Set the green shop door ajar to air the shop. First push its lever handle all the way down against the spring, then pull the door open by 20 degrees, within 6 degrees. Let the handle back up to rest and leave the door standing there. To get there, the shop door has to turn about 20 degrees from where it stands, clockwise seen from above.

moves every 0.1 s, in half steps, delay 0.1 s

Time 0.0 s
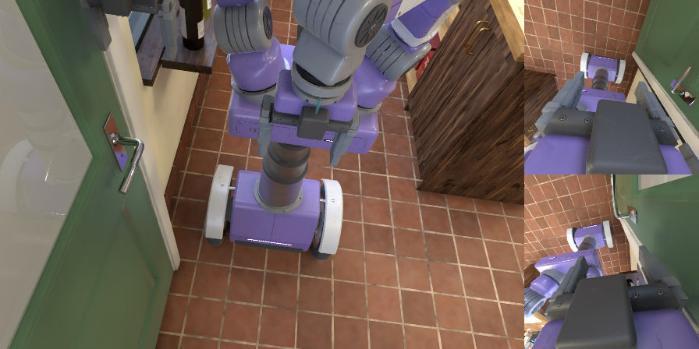C556 R460598371500600500401500511094e476550443 L523606331500600500401500510094e575557384

hold
R503500500 L496502501500500503500
R510500502 L490508504500500506496
R520500504 L478516511498498513500
R526500509 L464526516497498521496
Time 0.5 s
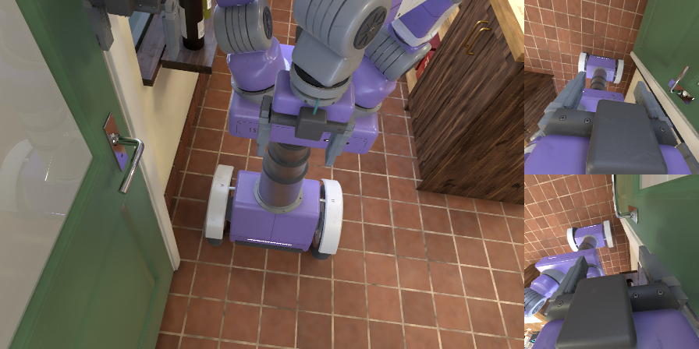C556 R461598371500600500401500510094e476550444 L521608331497600500401497510090e576557384

R532500517 L453534520497498530500
R535500525 L445540522496496535495
R533500535 L442542525496496538500
R530498546 L439542528496496538496
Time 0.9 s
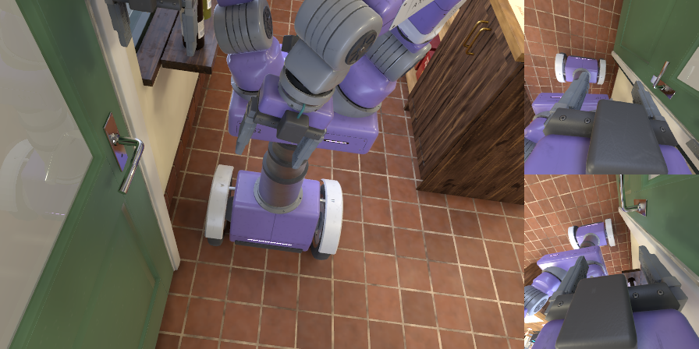C556 R469598376500600500401500511094e477551450 L509616336472596496404472508081e582554387

R523500559 L439542528496496538500
R517500573 L439540525496496538496
R509500580 L439540525496498538500
R502500584 L440540526496498538496
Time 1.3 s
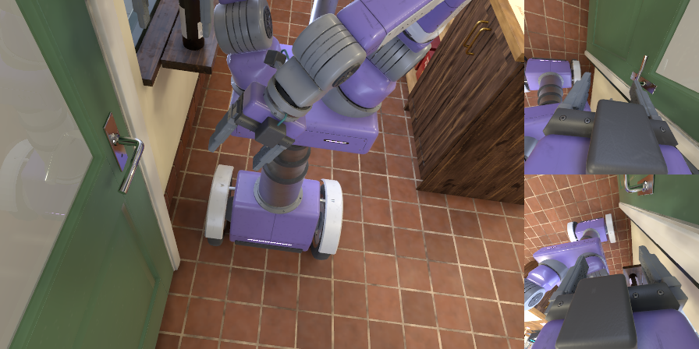C556 R473598391500600500401500511094e480555464 L496625342447584493415447507073e586554388

R497500581 L440540526496496538500
R493500576 L440540526495496537495
R492500560 L442540525495496537500
R495500542 L443540524496496538496
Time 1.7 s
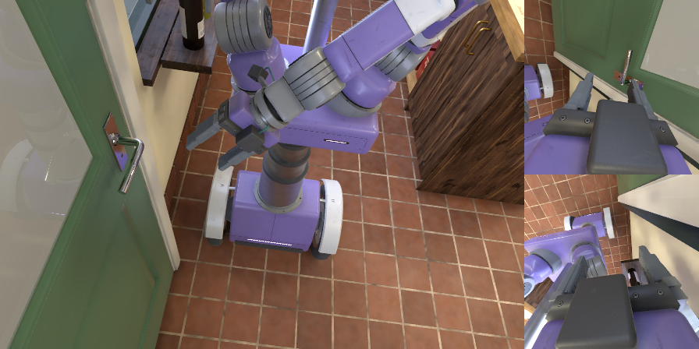C556 R472598407500600499401500511094e484561477 L484634348427567489432427507064e587558380

R496500522 L443540524496496538500
L443538524495498539497
R499500501 L446532524495498537500
L452528521497496532500
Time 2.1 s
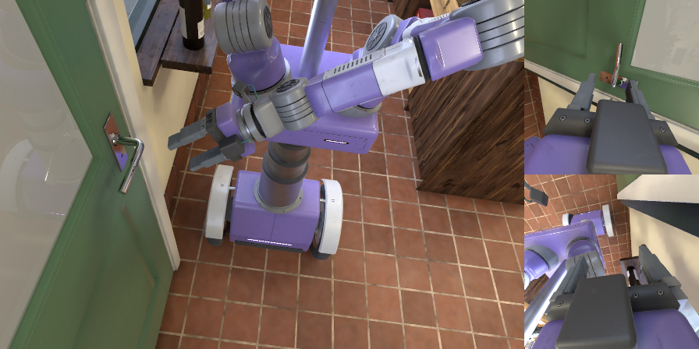C556 R471598410500600500401500510094e484563480 L472642353412545485454412508057e588577359

L464520516497498527500
L478514511499500517500
L488508505499500508500
hold
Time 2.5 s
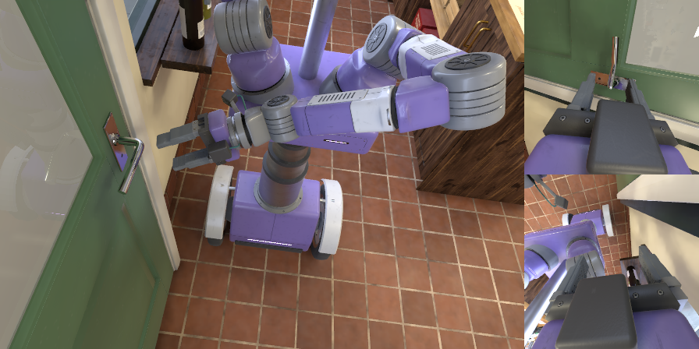C556 R471598410500600500401500510094e484563480 L466645355407532484466406509057e585590351

hold
hold
L499500499500500500485
L490502495
L478506493
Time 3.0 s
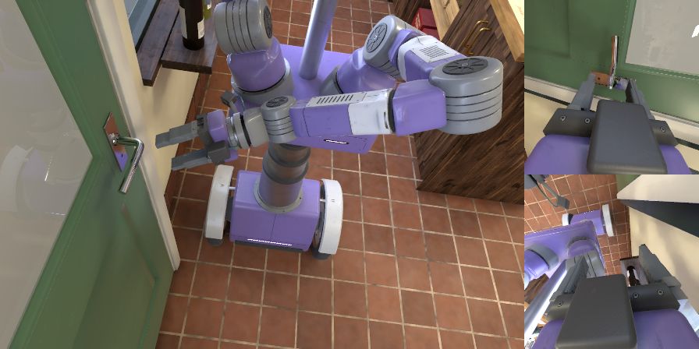C556 R471598410500600500401500510094e484563480 L466645355407532483466406509056e585591351

L461512489
L447516486
L442516482
L444514483
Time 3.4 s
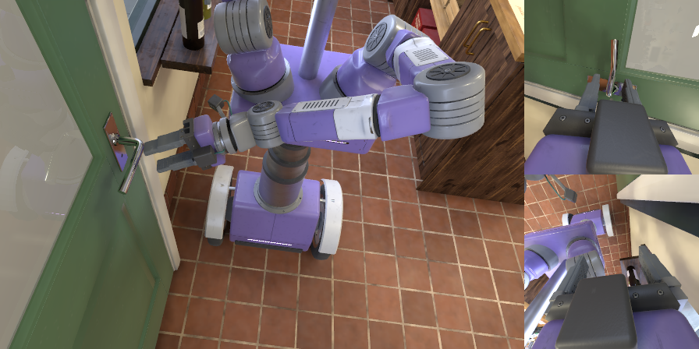C556 R471598410500600500401500510094e484563480 L457648352407532484466406509042e576595350

L454514487
L464512489500498500494
L475506493
L485502495500500500460
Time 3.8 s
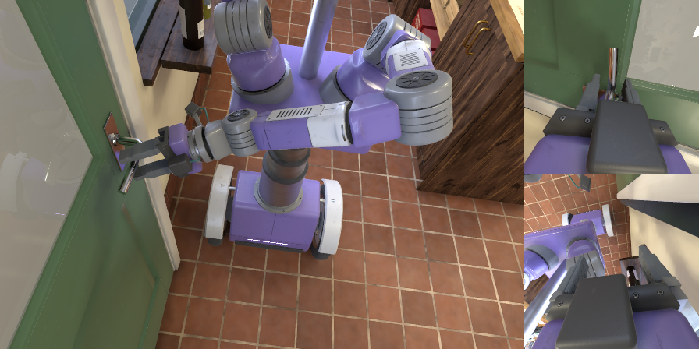C556 R471598410500600500401500510094e484563480 L448650350407532483466406509042e569598350

L495502497500500500460
L499502499503500500460
L501504501506500500500
L500504503511500501500
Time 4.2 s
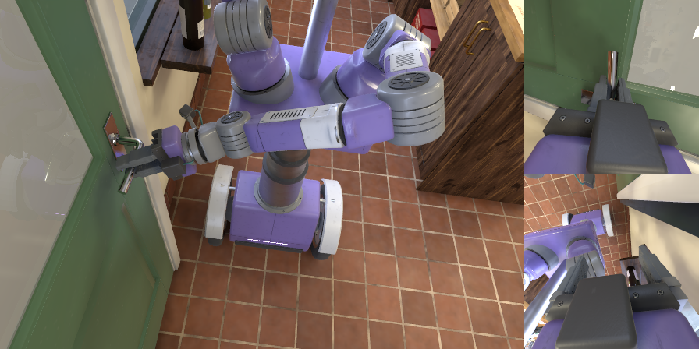C556 R471598410500600500401500510094e484563480 L446651349407532484466406507019e568599350

L500510503520500498500
L500518503529500496500
L501526504536500495500
L501532507543500494500
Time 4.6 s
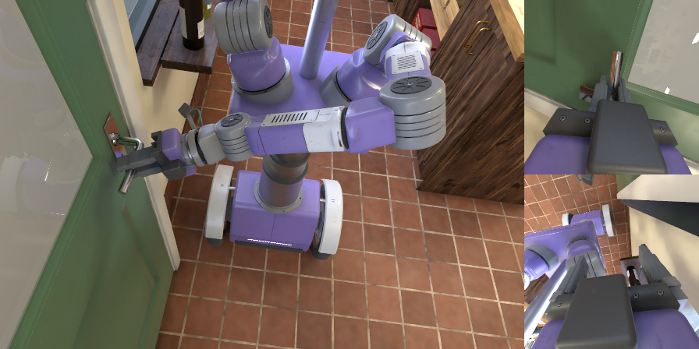C556 R472598410500600500401500510094e484563480 L446652350407535489466406494020e569602349

L501534510546500494500
L502534511544500493500
L502534514544500493500
L502534517546500491500
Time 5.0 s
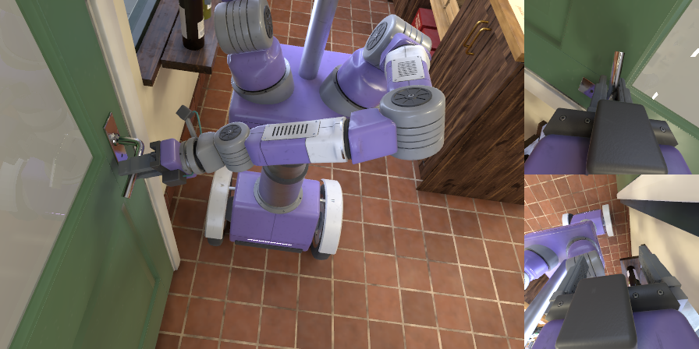C556 R471598410500600500401500510094e484563480 L446656351408539500463413468020e570606347

L502534520546500491500
L501534523546500491500
L503532524544500493500
L501530526542500493500
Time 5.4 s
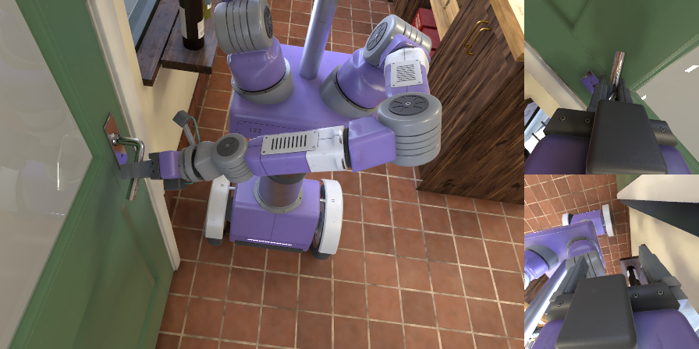C556 R471598410500600500401500510094e484563480 L447659353409540511461426445021e570609347

L503528524532502493500
L501524523523502493500
L502522520516502494500
hold
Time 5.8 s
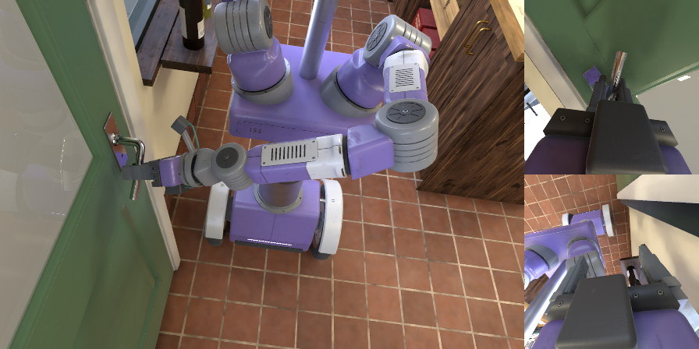C556 R471598410500600500401500510094e484563480 L447661354409539517461437433022e570611346

hold
hold
L507520517
L516520515506504495500
L530520513506506495500
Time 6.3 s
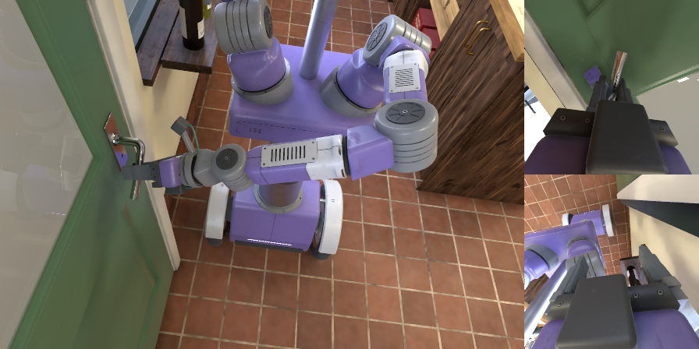C556 R471598410500600500401500510094e484563480 L447661354409538517461437433022e571611346

L545520511506508495500
L562520507506512495500
L575520503506514495500
L585520499506514495500
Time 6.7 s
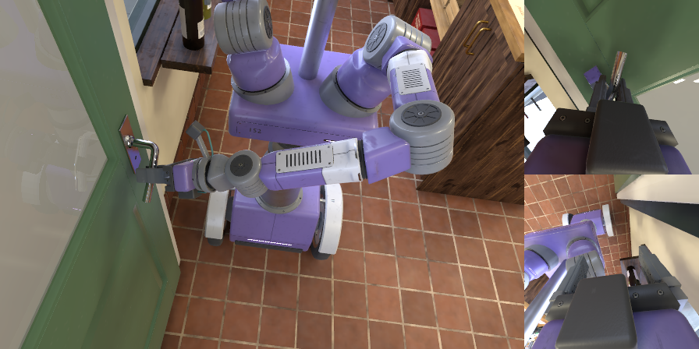C556 R471598410500600500401500510094e484563480 L457661352410539522457437435022e581609345

L590520495506514495500
L591518494506516495500
L591518491506516495500
L591518488506516495500
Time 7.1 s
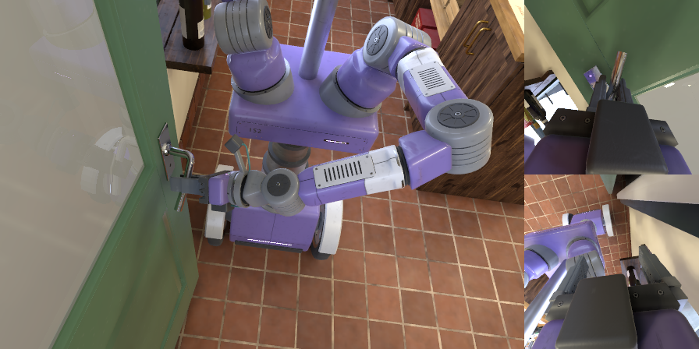C556 R471598410500600500401500510094e484563480 L476661348413539531451437440022e595607345

L590518487506516495500e551502506
L590518484506516495500
L589518483506514495500
L583518482505514493500
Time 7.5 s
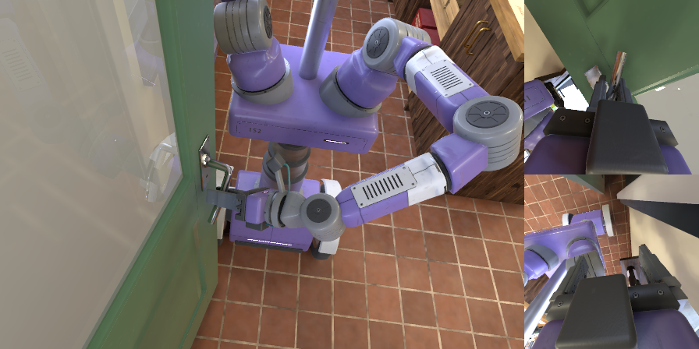C556 R471598410500600500401500510094e484563480 L492661342416539539446437444021e603607347

L576518483505514493500
L563518490505512493500
L551518495506510495500
L537518502
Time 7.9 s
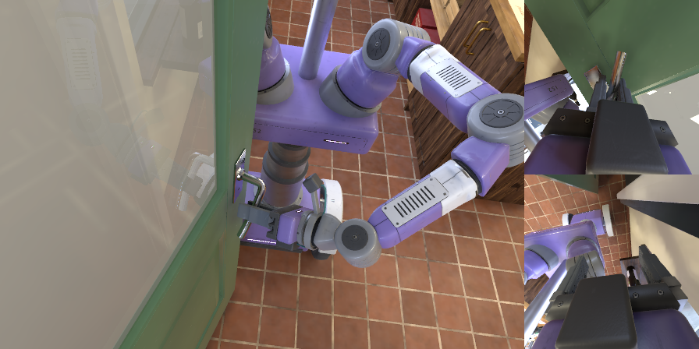C556 R471598410500600500401500510094e484563480 L508661334420539546440438449021e610606348

L525518507503504495500
L514516509497504497500
L505512509490504501500
L502506506481502506500
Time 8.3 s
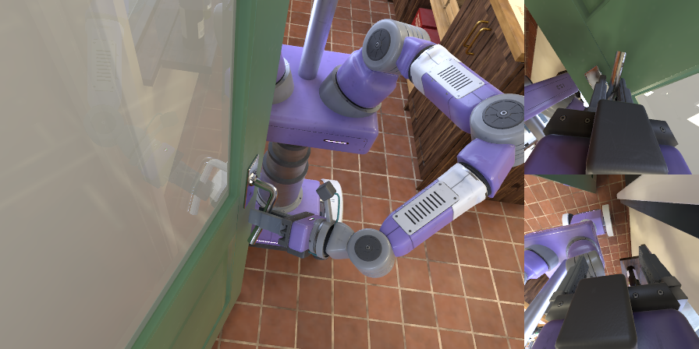C556 R471598410500600500401500510094e484563480 L511661333421539546440435452021e611607348

L501504501475502508500
L501502499474500510500
L501500499472500511500
L501500499472500511500
